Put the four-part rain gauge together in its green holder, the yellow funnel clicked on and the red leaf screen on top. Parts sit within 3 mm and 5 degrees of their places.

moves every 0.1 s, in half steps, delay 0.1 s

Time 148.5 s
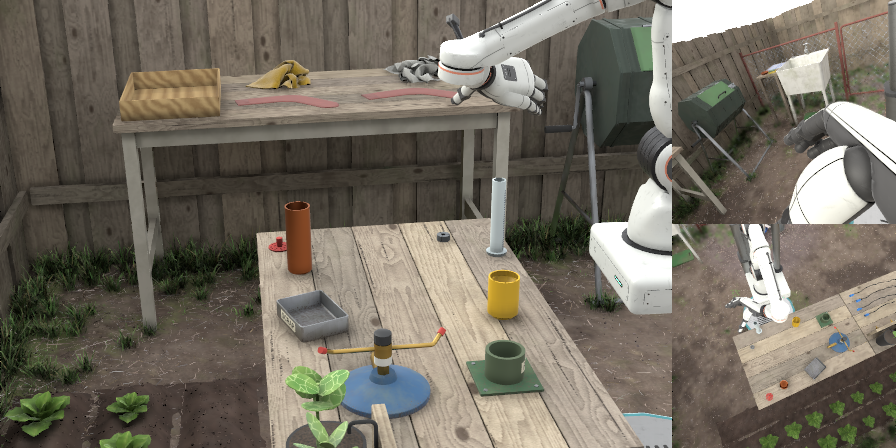C522 R580630767490559580599495516136t521485675i530648677m506649678r482650673l460647646e651561709

hold
B496497500
B486491500
B473482500
R508498504 B462475500
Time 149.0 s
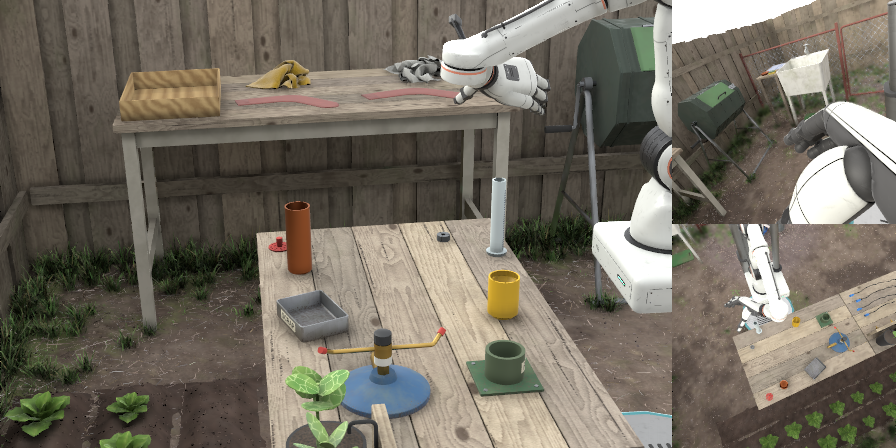C522 R583630770490559580599495516136t521484675i530648677m506649678r482650673l460647646e653561710

B456470500
B455470499
B459473499
B468479500
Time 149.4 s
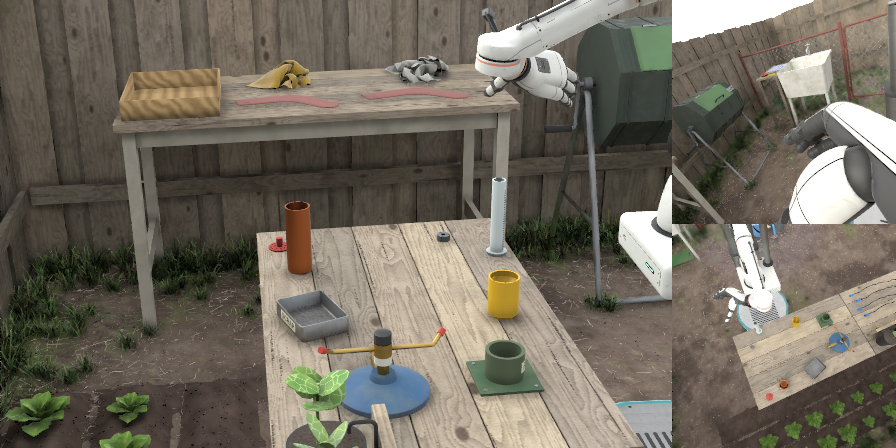C522 R603630784490559580599495516136t521484675i530648677m506649678r482650673l460647646e671561723

B479486500
hold
hold
hold
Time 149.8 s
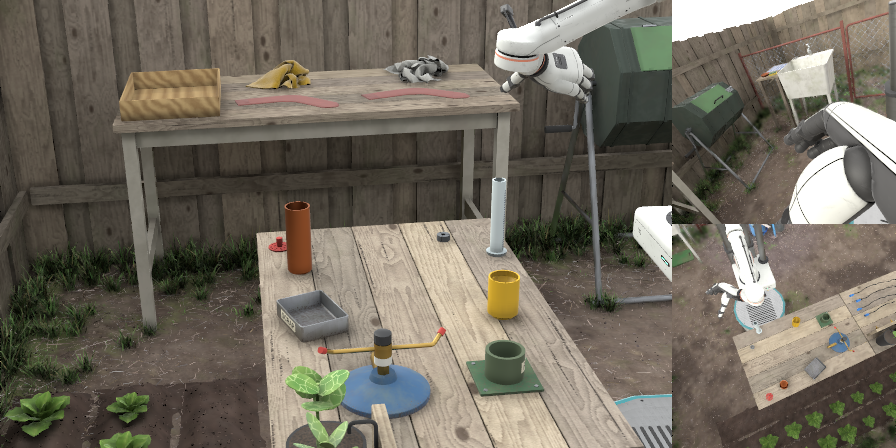C522 R610630789490559580599495516136t521484675i530648677m506649678r482650673l460647646e681561730

hold
hold
hold
hold
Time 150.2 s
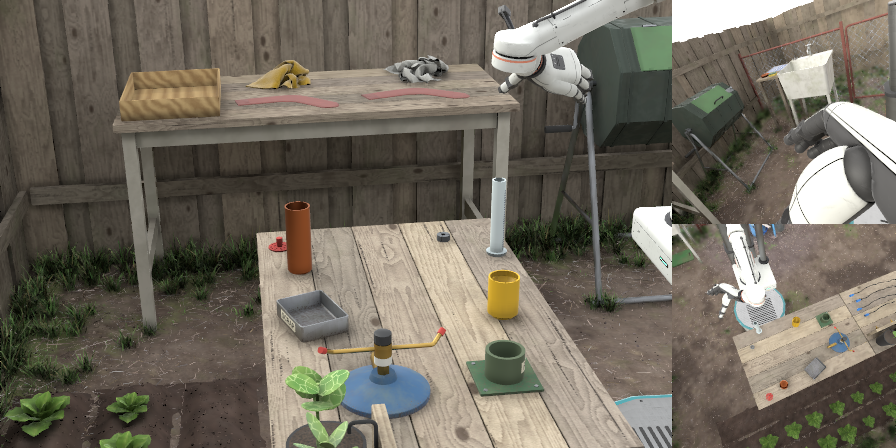C522 R610630788490559580599495516136t521484675i530648677m506649678r482650673l460647646e680561730

hold
Ri499500500m500497500
Ri497500500m500473498r500485502l500497502
Ri494500500m501438479r501441491l502469509
Ri493500499m502423446r502416458l509424494
Rm503444439r503429424l511414454
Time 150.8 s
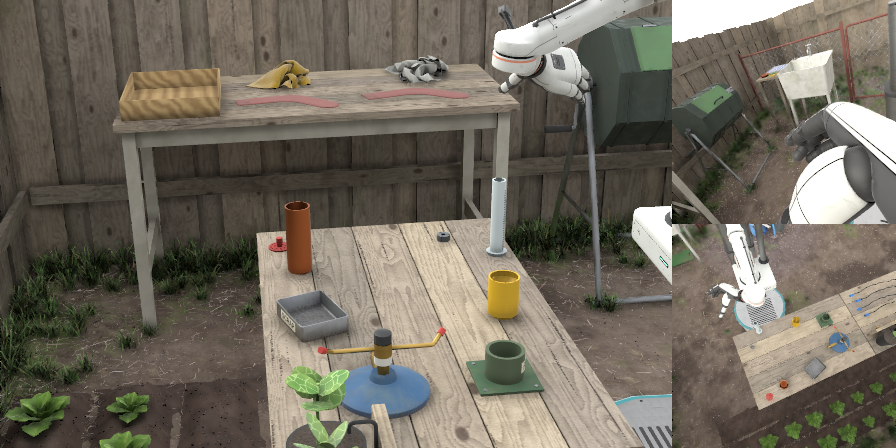C522 R610630788490559580599495516127t521485675i527648677m506617674r482627674l461638650e680561730

Rm502477457r501468434l505446433
Rr501494465l502485452
Rm500498491l500502479
Ri499501500m500500493r501500497l501501494
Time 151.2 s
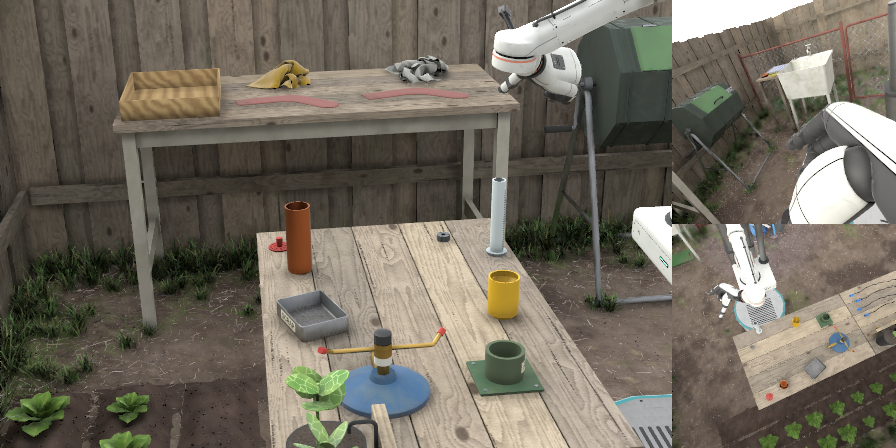C522 R610630788490559580599495516097t521484675i522643678m509562612r485557597l469554592e680561730

R491502497500496500500t500506501i500496500m500500495l501501495
R473508490497490499500t500511501i500490500
R453514480497482497500t500513501i500488500
R434520472497474497500t500513500i500489500
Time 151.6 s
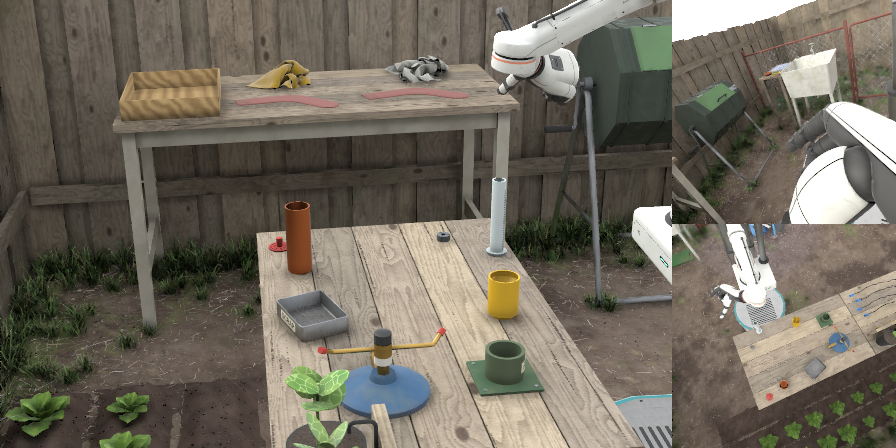C522 R607631787488560579598495519088t522490676i522638678m509562606r486557594l470556585e679562729

R419522466495468497500t500512500i500488500
R415524465494466496500t500512500i500489500
R415526465494466496500t500511500i500496500
R412526464494464496500t500505500i500497500
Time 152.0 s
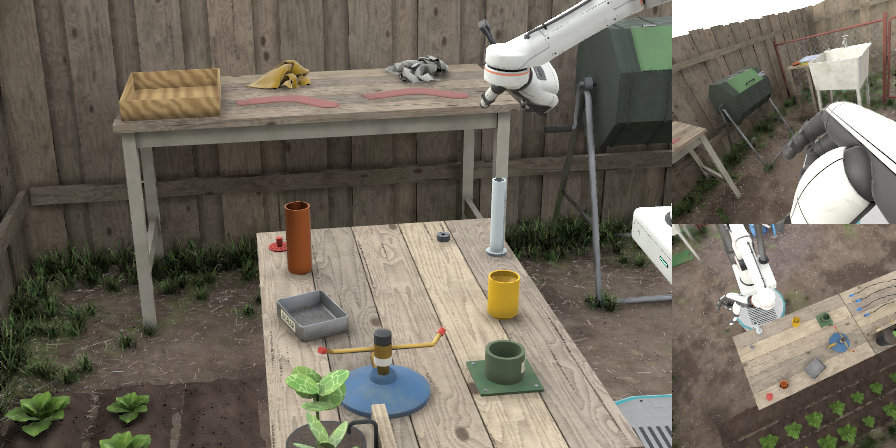C522 R590636780474562574592492539064t522506677i522622678m509562606r486557594l470556585e672563727

R412524464492464496500t500504500
R412524464492464496500t500503500i500494500m500500499l500500499
R413524466492464496500t500515499i500484499m500500496r500501497l500500497
R411524466494462496500t500504500i500496500m500500499r500501500l501500500
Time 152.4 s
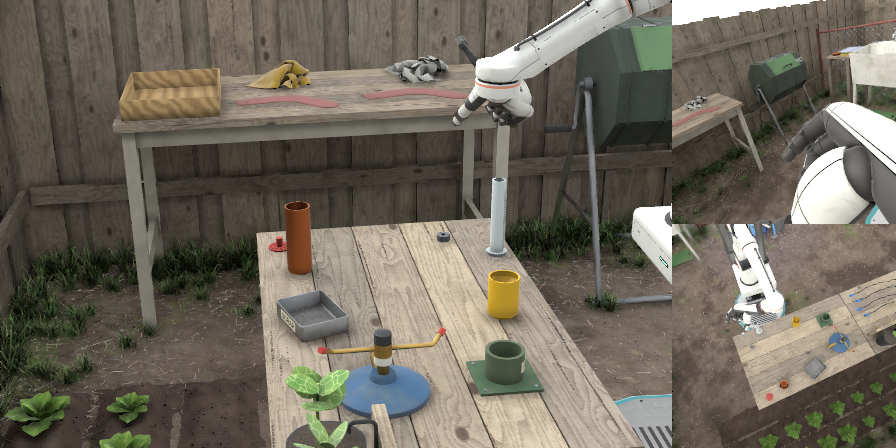C522 R570642771460566563579490561056t522513677i522619678m509562606r486557594l470556585e665565725

R411524466495462497500t500497500i500505500m500500501r500500501
R411524466493464498500
R411524466492464496500
R410524465492464496500
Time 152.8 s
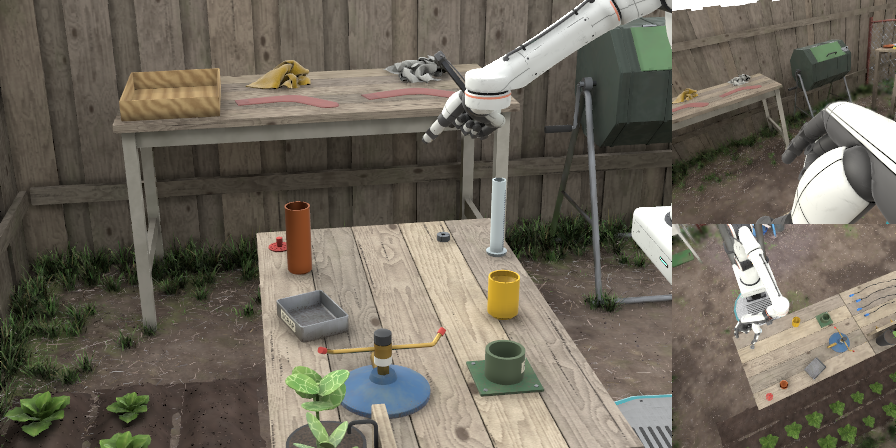C522 R549648762448570549560490579053t522515676i522617678m509562605r486557594l470556584e658568723

R411524466492464496500
R409524467492462496500
R409524467495462497500
R409522467495464497500
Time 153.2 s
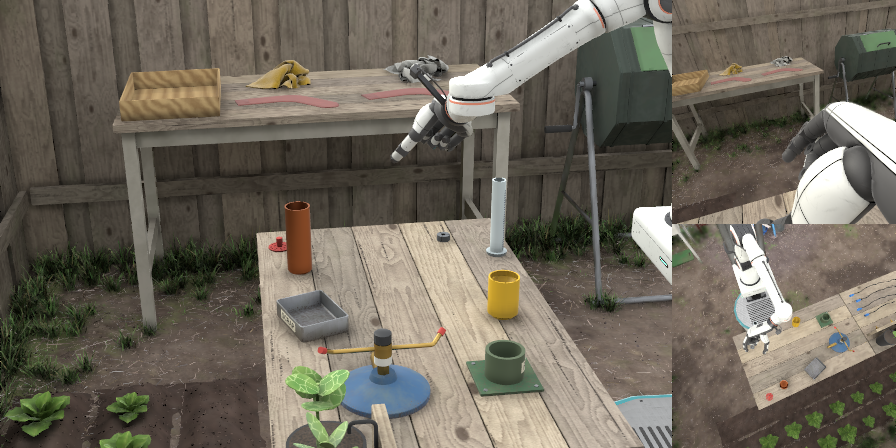C522 R529655753441574531538492592055t522514676i522619678m509562605r486557594l470556585e650571721

R410522469492464496500
R410522469492464496500
R410522469495464497500
R407522468495464497500
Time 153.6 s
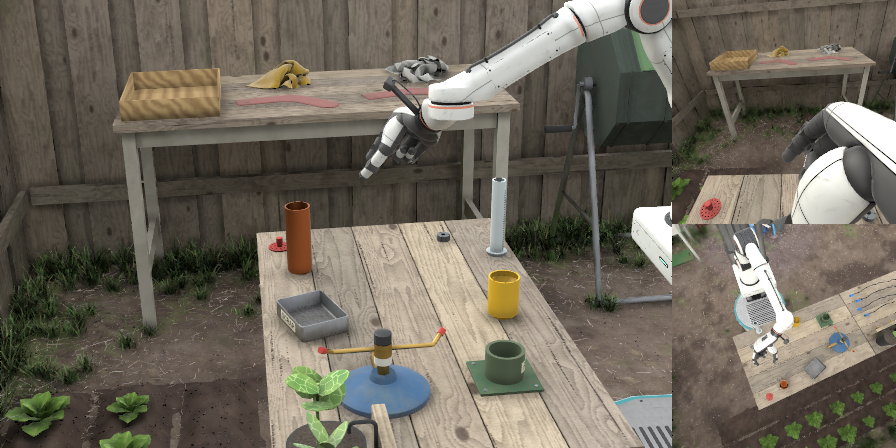C522 R509661744438578512513495599055t522514676i522619678m509562605r486557594l470556585e642576721

R410522469493466498500
R417520473493468498500
R434514478496474499500
R453508486498482501500
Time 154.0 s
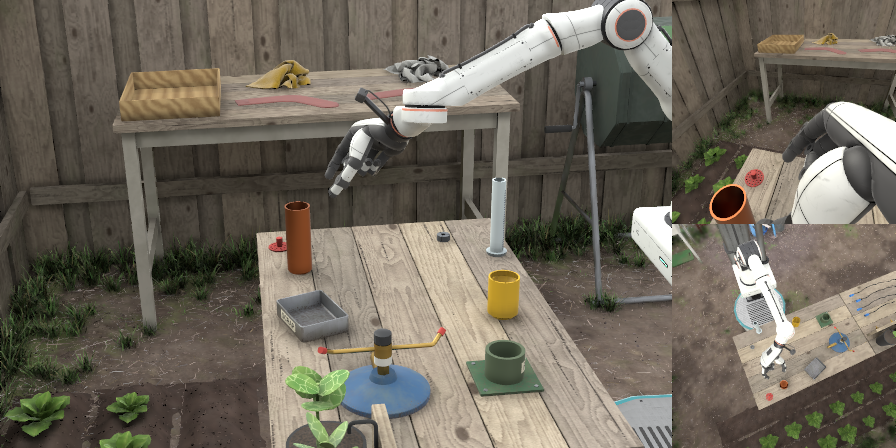C522 R489667735440580494488499599055t522514676i522619678m509562605r486557594l470556585e632584721

R475502494499488503500
hold
hold
hold
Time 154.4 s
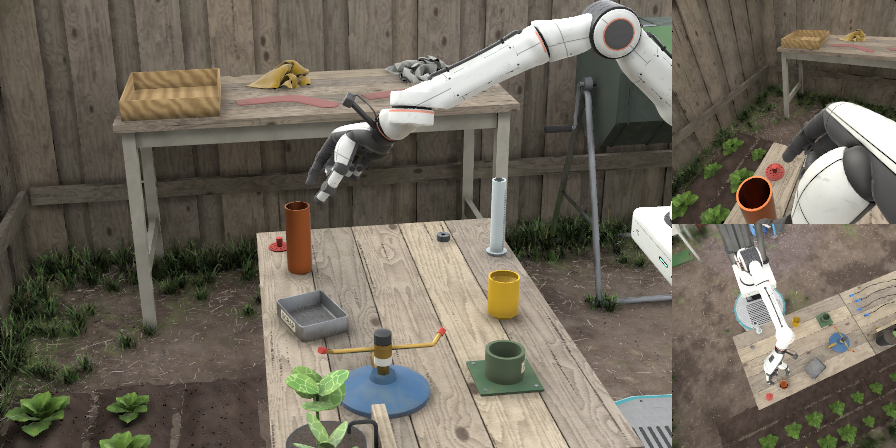C522 R482669732441580488479499598055t522514676i522619678m509562605r486557594l470556585e628587722

hold
hold
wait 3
R489514499t500505500i500497500
R476532497497502499500t500506500i500495500
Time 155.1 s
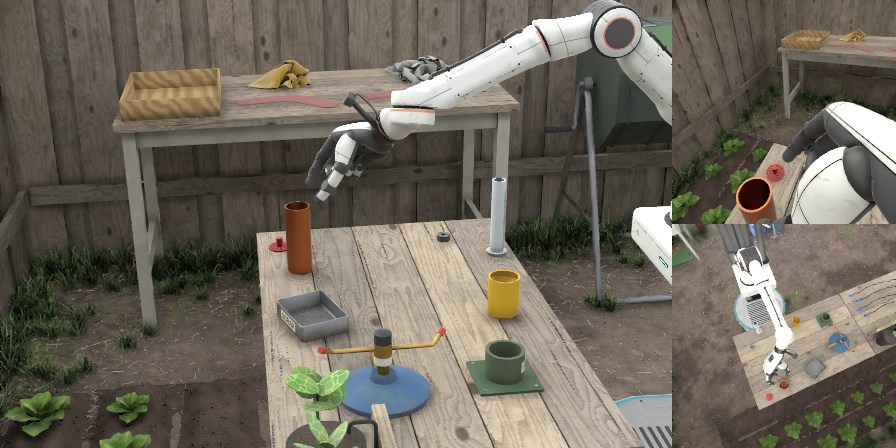C522 R482668732441580488479499598055t522514676i522619678m509562605r486557594l470556585e629587722

R465546495t500506500
R462546494t500506500i500493500
R471542495t500510500i500489500
R480530496t500510500i500488500
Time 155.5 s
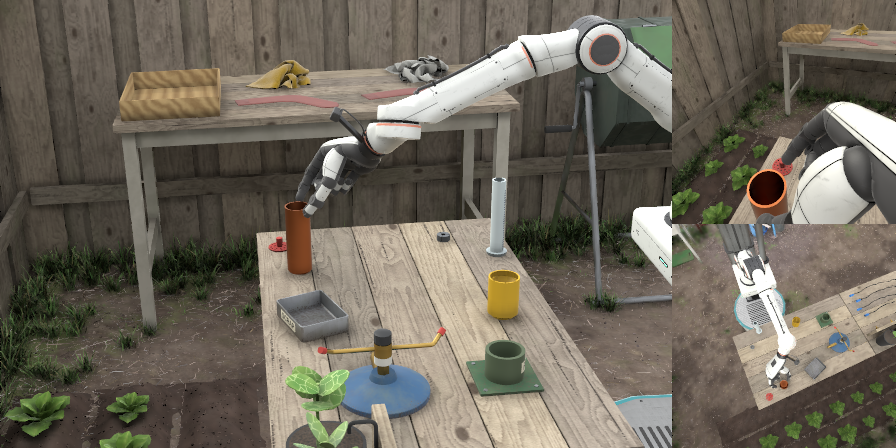C522 R475677731442580487480501598046t522521676i522613678m509562605r486557594l470556585e621596721

R489512499t500510500i500488500
R498502501t500501500i500498500
Rt500508498i500491498m500500498r500500497l500500498
R503498501t501517496i502483496m500500495r500500496l500500496
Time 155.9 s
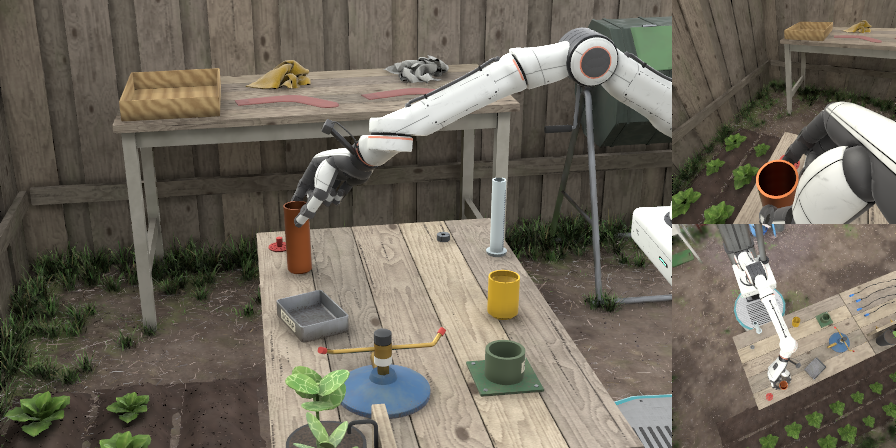C522 R472682730441580487480501598031t522529677i522602678m509562605r486557594l470556585e618600720

R503494501t502523495i503477494r500500496l501500496
R505476503m500500495r500500496l501501496
R511452503t502524495i503476494m500500496r500500496l501501496
R529430499500498500500m500500496r500501496
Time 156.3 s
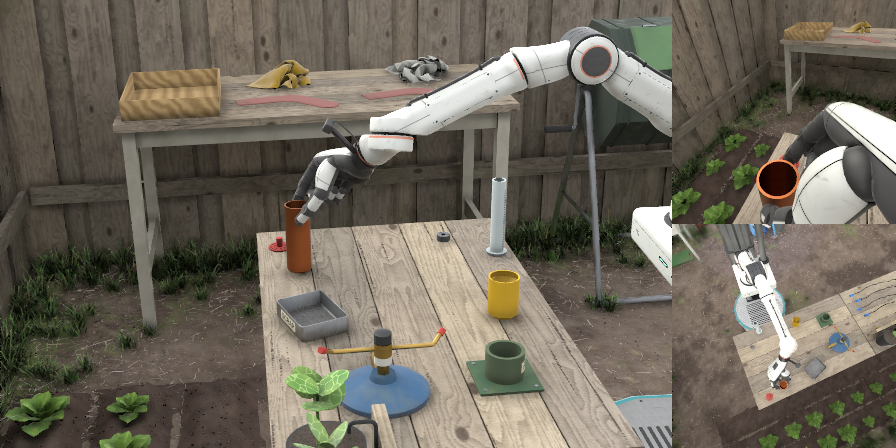C522 R472680730441580487480501598028t521531676i522600677m509562600r486557589l470556580e619599720

R548418492m500500496r500501496l500501497
R560424472500496500500m500500496r500501496l500501497
R565444449500492500500m500500496r500501496l500501497
R566470427500490500500m500500496r499501497l500501497
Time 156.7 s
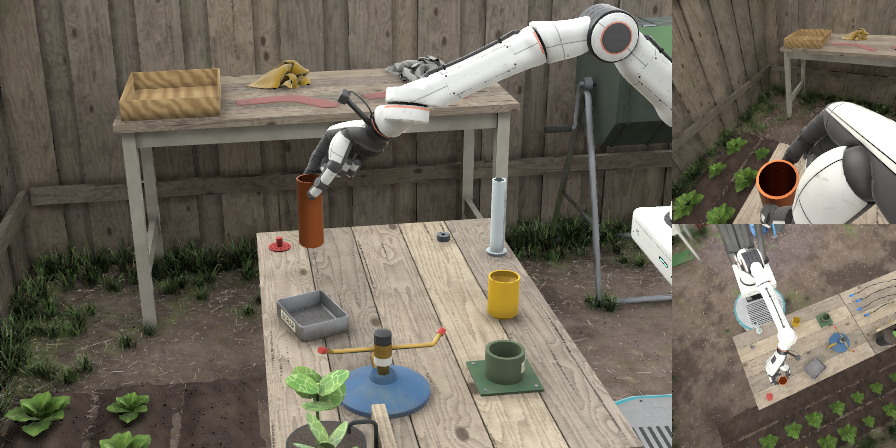C522 R481665728441580486478500598028t521531676i522600678m509562594r486557584l470558576e629587720

R566486415499488498500
R565494409499488498500i502477494m500501497r499502498l500501498
R563494410499488498500
R563494410499488498500
